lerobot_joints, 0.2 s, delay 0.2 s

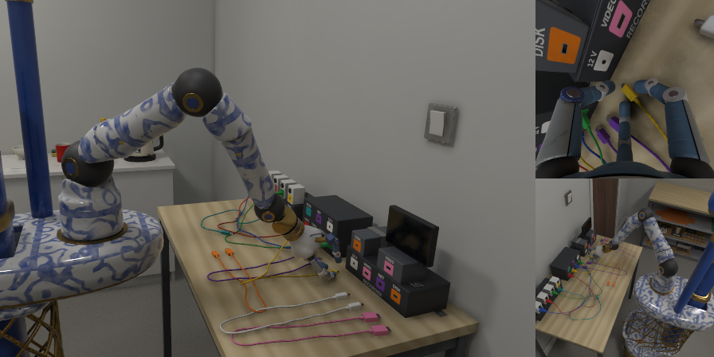R joints 46 52 28 111 0 -20 147, 629 -180 26, 70 -5 -71, -71 3 -71, 32, tips 0 -24 146, 21 12 146, -21 12 147. Torso joints 513. Base. Camera 59 -1050 547, 38 88 -27, 92 -39 4
{"j1.pos": 45.7, "j2.pos": 52.3, "j3.pos": 27.8, "j4.pos": 110.9, "j5.pos": -0.2, "j6.pos": -20.2, "j7.pos": 147.3, "grip.pos": 22, "thumb_x.pos": 0.0, "thumb_y.pos": -24.1, "thumb_z.pos": 146.4, "index_x.pos": 21.1, "index_y.pos": 11.7, "index_z.pos": 146.3, "middle_x.pos": -20.6, "middle_y.pos": 11.7, "middle_z.pos": 146.6, "t1.pos": 513.4, "forward.pos": 0.0, "left.pos": 0.0, "turn_left.pos": 0.0}

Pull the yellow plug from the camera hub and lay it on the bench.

{"j1.pos": 45.5, "j2.pos": 54.1, "j3.pos": 27.7, "j4.pos": 110.0, "j5.pos": -0.5, "j6.pos": -21.1, "j7.pos": 146.8, "grip.pos": 23, "thumb_x.pos": 0.0, "thumb_y.pos": -23.3, "thumb_z.pos": 147.0, "index_x.pos": 21.0, "index_y.pos": 12.5, "index_z.pos": 146.7, "middle_x.pos": -21.4, "middle_y.pos": 13.1, "middle_z.pos": 146.4, "t1.pos": 513.2, "forward.pos": 0.2, "left.pos": 0.1, "turn_left.pos": 0.0}
